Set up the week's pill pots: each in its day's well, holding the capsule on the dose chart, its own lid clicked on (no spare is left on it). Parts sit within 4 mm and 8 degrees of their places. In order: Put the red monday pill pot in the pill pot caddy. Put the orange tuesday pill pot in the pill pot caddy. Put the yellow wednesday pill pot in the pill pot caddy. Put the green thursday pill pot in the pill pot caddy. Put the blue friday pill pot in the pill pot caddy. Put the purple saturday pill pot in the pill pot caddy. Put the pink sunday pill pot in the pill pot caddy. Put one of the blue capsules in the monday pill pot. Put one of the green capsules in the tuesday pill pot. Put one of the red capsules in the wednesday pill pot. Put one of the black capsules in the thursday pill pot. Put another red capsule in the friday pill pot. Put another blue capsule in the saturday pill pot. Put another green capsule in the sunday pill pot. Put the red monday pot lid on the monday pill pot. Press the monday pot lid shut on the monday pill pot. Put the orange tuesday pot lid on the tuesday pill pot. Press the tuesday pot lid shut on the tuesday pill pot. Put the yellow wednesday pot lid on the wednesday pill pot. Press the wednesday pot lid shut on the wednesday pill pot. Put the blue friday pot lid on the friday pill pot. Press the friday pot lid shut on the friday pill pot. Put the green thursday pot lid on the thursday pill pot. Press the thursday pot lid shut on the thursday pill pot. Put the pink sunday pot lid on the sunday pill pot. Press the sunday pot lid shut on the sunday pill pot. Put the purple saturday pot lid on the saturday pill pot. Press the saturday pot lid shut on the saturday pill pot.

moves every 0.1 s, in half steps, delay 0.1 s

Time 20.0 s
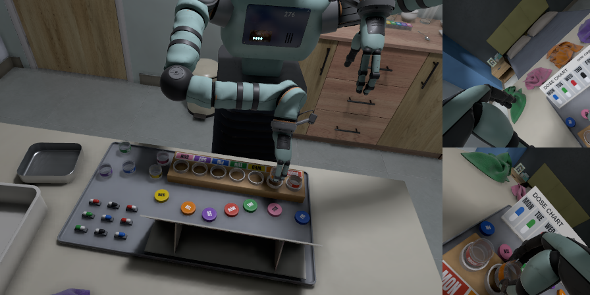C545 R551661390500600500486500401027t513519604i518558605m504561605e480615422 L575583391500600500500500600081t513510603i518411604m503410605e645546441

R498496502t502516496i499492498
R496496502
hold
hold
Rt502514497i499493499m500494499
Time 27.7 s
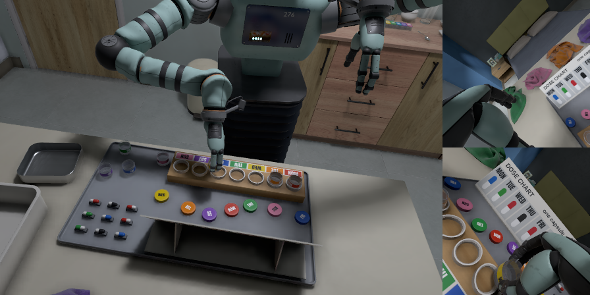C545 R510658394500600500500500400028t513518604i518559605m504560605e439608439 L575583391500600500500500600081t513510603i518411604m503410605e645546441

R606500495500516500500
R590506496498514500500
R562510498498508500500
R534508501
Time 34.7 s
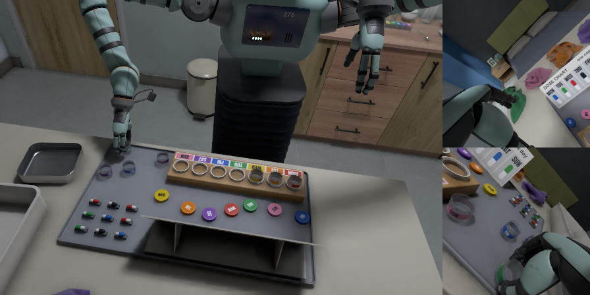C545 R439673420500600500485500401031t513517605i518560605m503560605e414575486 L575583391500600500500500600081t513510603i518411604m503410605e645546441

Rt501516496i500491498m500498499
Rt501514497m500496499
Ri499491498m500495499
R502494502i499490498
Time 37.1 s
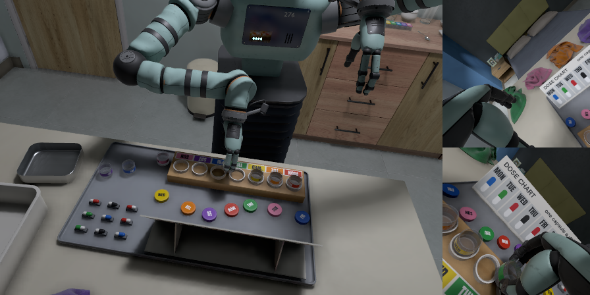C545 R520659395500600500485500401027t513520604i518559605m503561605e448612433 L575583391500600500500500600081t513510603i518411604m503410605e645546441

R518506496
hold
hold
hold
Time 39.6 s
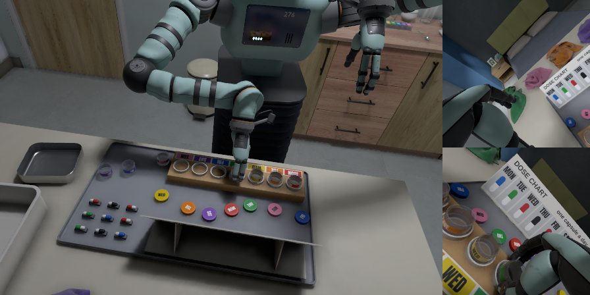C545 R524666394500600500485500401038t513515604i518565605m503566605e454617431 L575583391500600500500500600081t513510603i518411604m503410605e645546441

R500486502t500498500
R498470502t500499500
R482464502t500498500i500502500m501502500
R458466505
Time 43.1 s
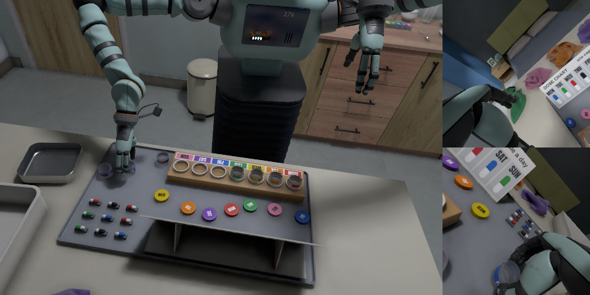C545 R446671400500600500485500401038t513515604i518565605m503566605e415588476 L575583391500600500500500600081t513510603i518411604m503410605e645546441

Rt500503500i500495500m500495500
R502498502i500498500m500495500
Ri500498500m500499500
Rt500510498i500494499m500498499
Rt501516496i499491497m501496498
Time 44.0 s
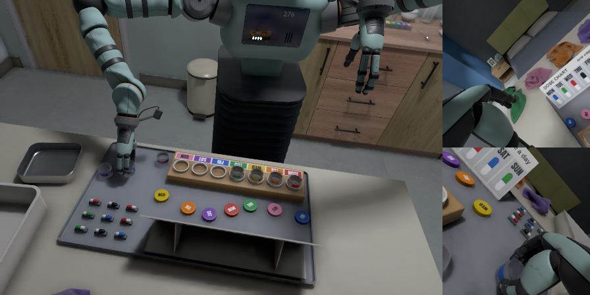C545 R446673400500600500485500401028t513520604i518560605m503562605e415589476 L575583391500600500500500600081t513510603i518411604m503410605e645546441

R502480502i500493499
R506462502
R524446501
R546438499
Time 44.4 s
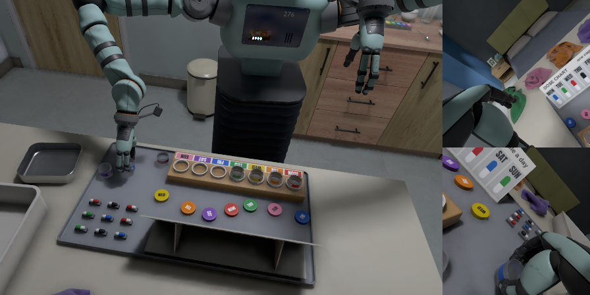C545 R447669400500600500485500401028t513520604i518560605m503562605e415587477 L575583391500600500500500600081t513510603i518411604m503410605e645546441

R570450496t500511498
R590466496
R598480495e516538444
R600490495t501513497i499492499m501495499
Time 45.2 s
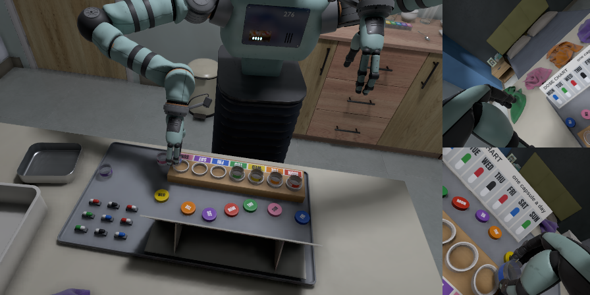C545 R483658397500600500485500401028t513520604i518559605m503562605e423599457 L575583391500600500500500600081t513510603i518411604m503410605e645546441

R596500495
R592502497
R570506498e555524452
R544508499
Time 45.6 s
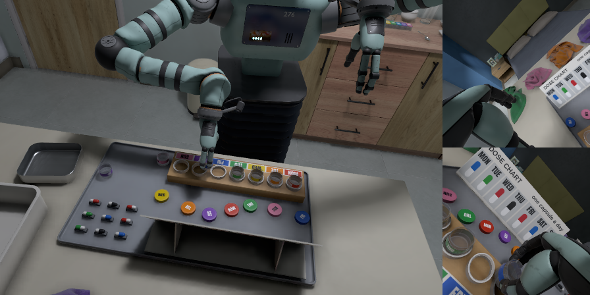C545 R505659396500600500485500401028t513520604i518559605m503561605e437609441 L575583391500600500500500600081t513510603i518411604m503410605e645546441

R520504501t501513497i500493498m501495499
R504500504t501510498i500494499m501496499
hold
hold
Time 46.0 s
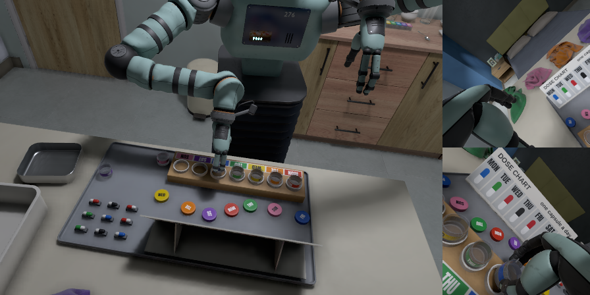C545 R511660396500600500485500401028t513520604i518559605m503561605e442611438 L575583391500600500500500600081t513510603i518411604m503410605e645546441

hold
hold
hold
R498496500
hold
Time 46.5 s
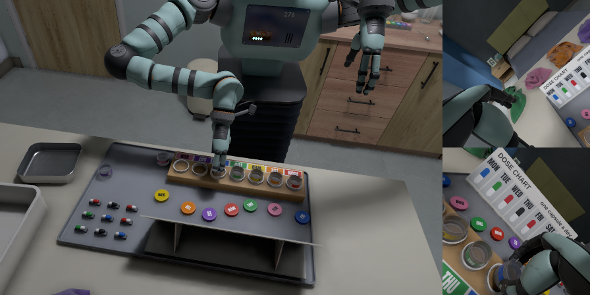C545 R511661396500600500485500401028t513519604i518559605m503562605e442611438 L575583391500600500500500600081t513510603i518411604m503410605e645546441

hold
R500498502
hold
R500502502
R502508502
R502514502
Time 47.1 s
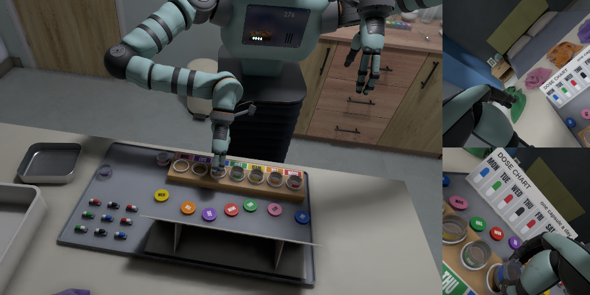C545 R510661395500600500485500401028t513519604i518559605m503562605e441612438 L575583391500600500500500600081t513510603i518411604m503410605e645546441

R502516504
R502512504t501505499i500497499m500498499
R502508502t501500500i500499500m500499500
R500504502t500499500i500501500m500501500
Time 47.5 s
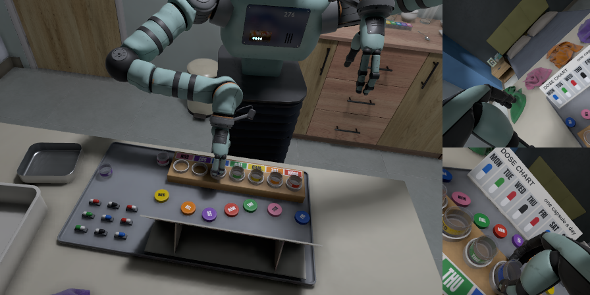C545 R511665396500600500485500401029t513519604i518559605m503562605e442614438 L575583391500600500500500600081t513510603i518411604m503410605e645546441

Rt500499500i500502500m500502500
Rt499498500i500503500m500503500
Rt500497500i500503500m500503500
Rt500495500i500505500m500504500
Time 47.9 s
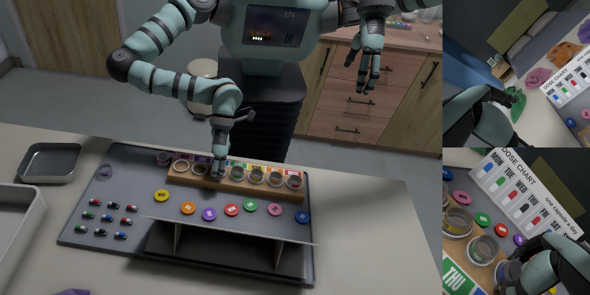C545 R511666396500600500485500401034t513517604i518562605m503564605e442614439 L575583391500600500500500600081t513510603i518411604m503410605e645546441

Rt500496500m500502500
Ri499502500
R500482502
R498466502t500498500i499501500
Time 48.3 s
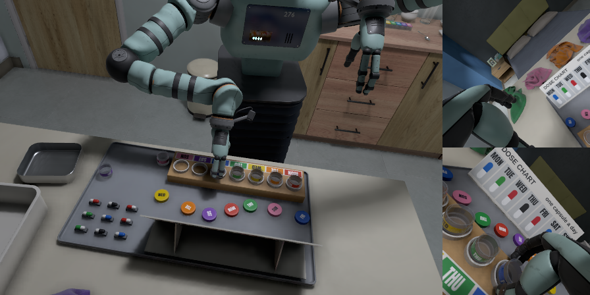C545 R511665396500600500485500401041t513513604i518566605m503567605e442614439 L575583391500600500500500600081t513510603i518411604m503410605e645546441

R478464503i500502500m500501500
R452468501
R426478502
R406490503
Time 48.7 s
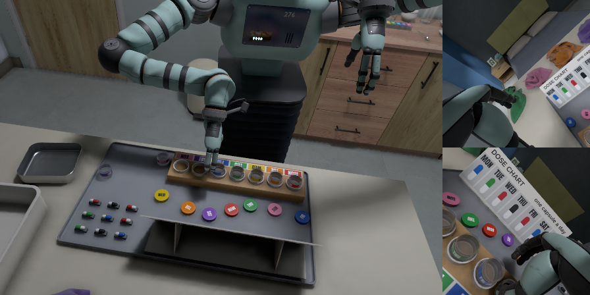C545 R503658395500600500485500401044t513511604i518568605m503568605e437609441 L575583391500600500500500600081t513510603i518411604m503410605e645546441

R398496503
R396500503
R396502501
R398502501
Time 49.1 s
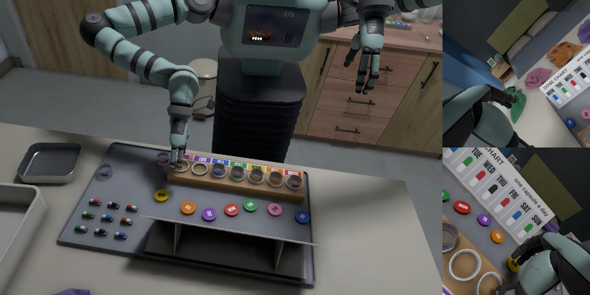C545 R480658396500600500485500401044t513511604i518568605m503568605e423600456 L575583391500600500500500600081t513510603i518411604m503410605e645546441

R398502503
R398502503
R400502501
R400502501
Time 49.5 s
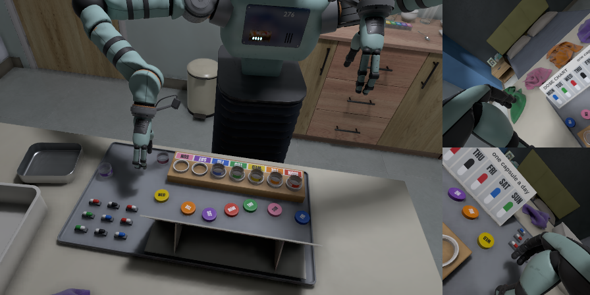C545 R457660396500600500485500401044t513511604i518568605m503568605e416589471 L575583391500600500500500600081t513510603i518411604m503410605e645546441

R400504503
R404506503
R426510502
R452510501
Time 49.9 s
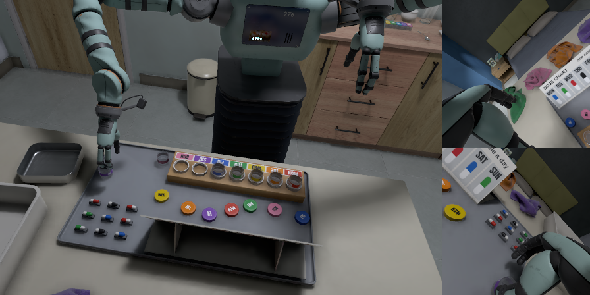C545 R435662396500600500485500401044t513511604i518568605m503568605e415581479 L575583391500600500500500600081t513510603i518411604m503410605e645546441

R476506503
R494500502
hold
hold
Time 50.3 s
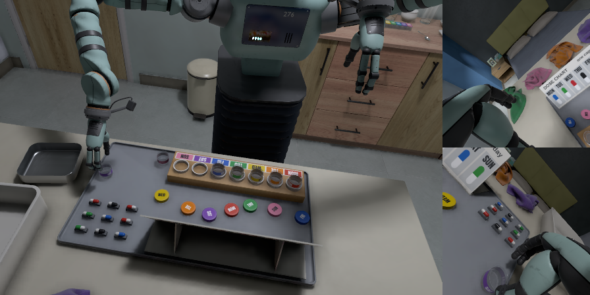C545 R430663396500600500485500401044t513511604i518568605m503568605e414581480 L575583391500600500500500600081t513510603i518411604m503410605e645546441

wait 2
R504496502
hold
R504496502
hold
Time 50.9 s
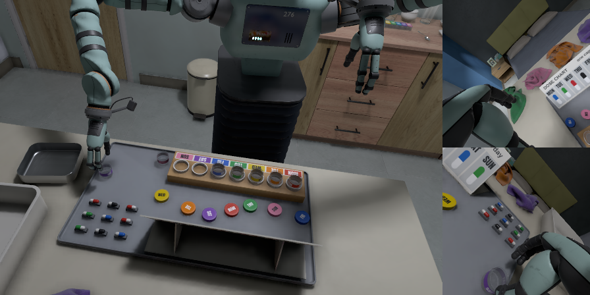C545 R430663396500600500485500401044t513511604i518568605m503568605e414581480 L575583391500600500500500600081t513510603i518411604m503410605e645546441

hold
R502516504
R502534506t500503500i500497500m500497500e502520484
R502534504t500504500i500498500m500499500e500522488
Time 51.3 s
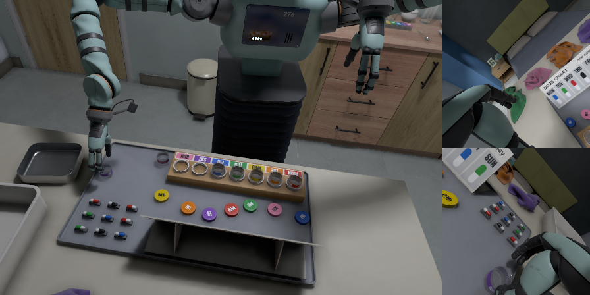C545 R431666396500600500485500401044t513511604i518568605m503568605e414582479 L575583391500600500500500600081t513510603i518411604m503410605e645546441

R502526502t500509499i500495499m500498499e502524492
R502518502t500504500i500496500m500496500
R502510502t500504500i500495500m500495500
Rt500503500i500496500
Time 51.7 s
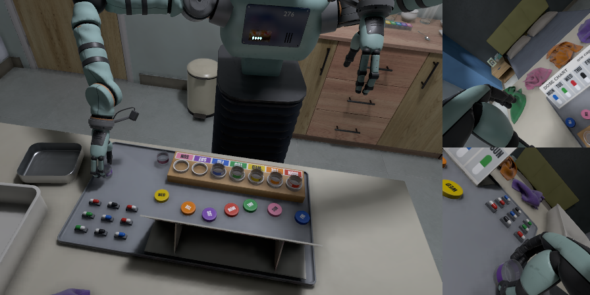C545 R431672396500600500485500401033t513518604i518563605m503564605e414586477 L575583391500600500500500600081t513510603i518411604m503410605e645546441

R502498502i500495500m500495500
Rt500501500i500499500m500499500
Rt500508498i500496499m500498499
Rt501514497i500492498m500497499
Rt501516496i500491498m500496499
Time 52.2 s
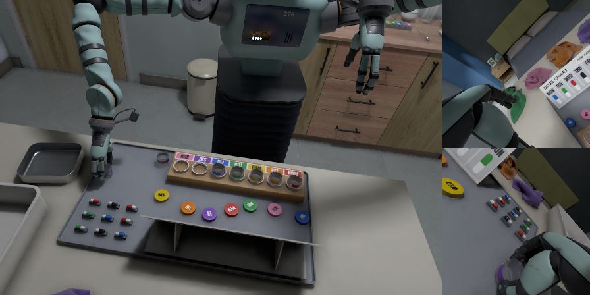C545 R431673396500600500485500401029t513519604i518560605m503561605e414587477 L575583391500600500500500600081t513510603i518411604m503410605e645546441

Ri499490498m500494499
Ri499490498
R502494502
R502478502t501515496
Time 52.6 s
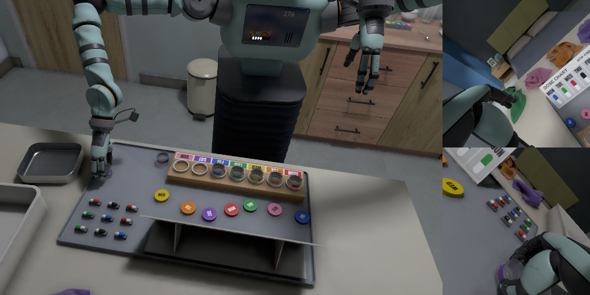C545 R431673396500600500485500401028t513520604i518559605m503561605e414587477 L575583391500600500500500600081t513510603i518411604m503410605e645546441

R506460502
R526446503
R550438503
R574450504
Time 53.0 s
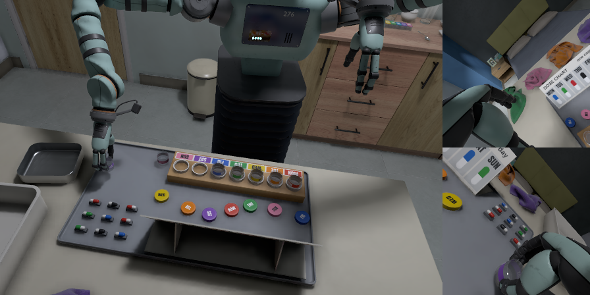C545 R434664396500600500485500401028t513520604i518559605m503561605e414582478 L575583391500600500500500600081t513510603i518411604m503410605e645546441

R592468503
R600482503
R604492503
R604496505
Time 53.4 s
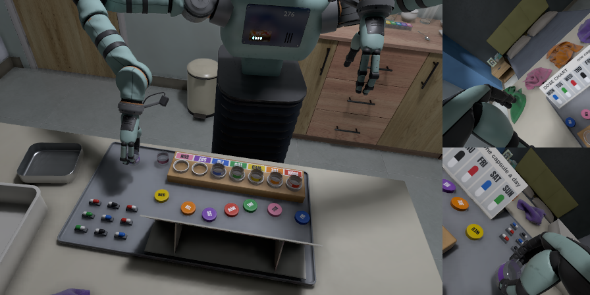C545 R455658397500600500485500401028t513520604i518559605m503561605e415584475 L575583391500600500500500600081t513510603i518411604m503410605e645546441

R604496505e520546439
R604496503e528550433
R604498503
R600500505
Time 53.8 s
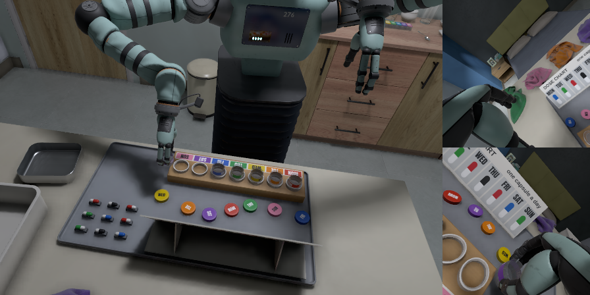C545 R478658397500600500485500401028t513520604i518559605m503561605e419594462 L575583391500600500500500600081t513510603i518411604m503410605e645546441

R594502505
R572506504
R546510503
R522506503
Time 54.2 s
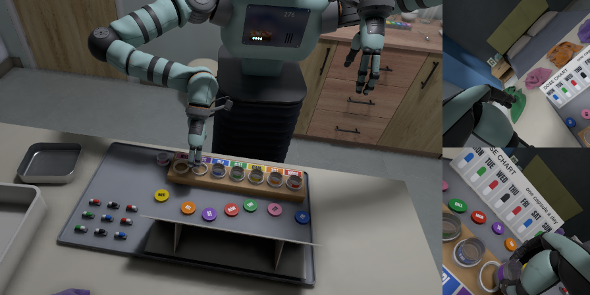C545 R496660397500600500485500401028t513520604i518559605m503561605e429606449 L575583390500600500500500600081t513510603i518411604m503410605e645546441

hold
hold
hold
hold
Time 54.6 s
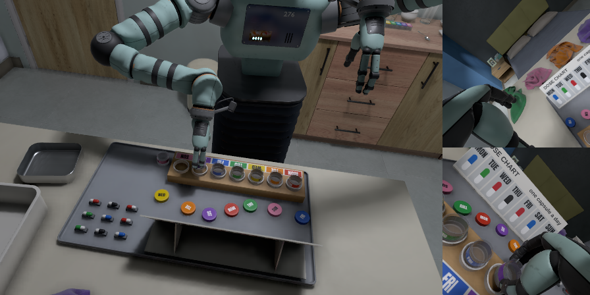C545 R497660398500600500485500401028t513520604i518559605m503561605e431608447 L575583391500600500500500600081t513510603i518411604m503410605e645546441

R500498502
R498498502
hold
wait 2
R502506502
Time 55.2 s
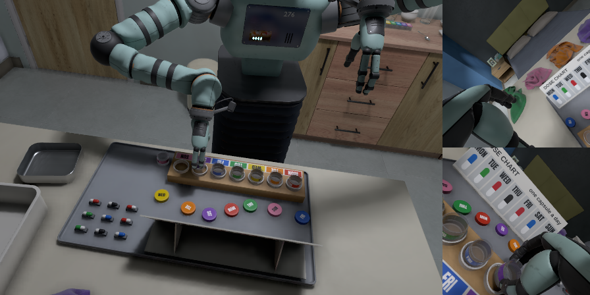C545 R497661398500600500485500401028t513520604i518559605m503561605e431608448 L575583391500600500500500600081t513510603i518411604m503410605e645546441

R504514500
R502516502
R500514502t501511497i500493498m501495498
R500510502t500504500i500497500m500498500
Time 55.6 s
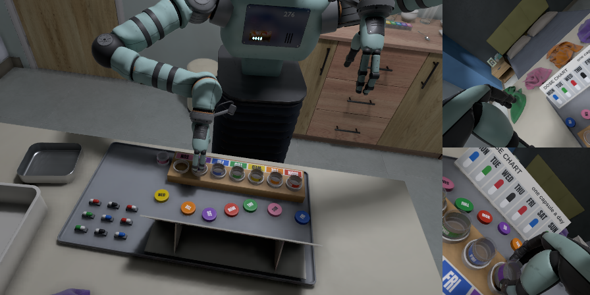C545 R497664398500600500485500401028t513520604i518559605m503561605e431610448 L575583391500600500500500600081t513510603i518411604m503410605e645546441

R500504502t500499500i500501500m500501500
R502500502t500499500i500502500m500502500
Rt500499500i500502500m500502500
Rt500498500i500503500m500503500
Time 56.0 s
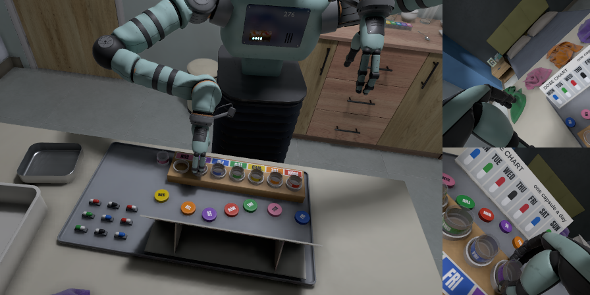C545 R497665398500600500485500401031t513518604i518561605m503562605e431611448 L575583391500600500500500600081t513510603i518411604m503410605e645546441

Rt500495500i500505500m500505500
Rm500503500
hold
R500490502t500498500
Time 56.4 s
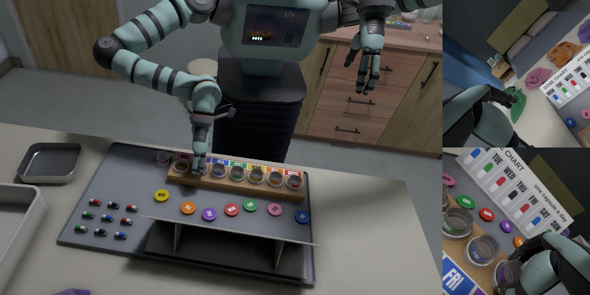C545 R497666397500600500485500401039t513514604i518565605m503567605e432611448 L575583391500600500500500600081t513510603i518411604m503410605e645546441

R500474502
R490464506t500498500i500502500m500501500
R470466515t500498500
R449476525
